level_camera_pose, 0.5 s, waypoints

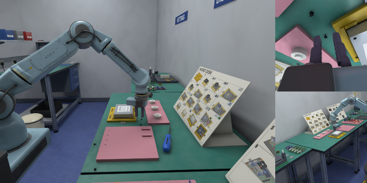R 20 358 775, 1 100 1, -94 0 34, 21. Base. Camera 1219, 0 29 96, 100 0 0
R505590444501600501406500534021 B500500500

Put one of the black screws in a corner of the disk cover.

R507594450500600501407500536014
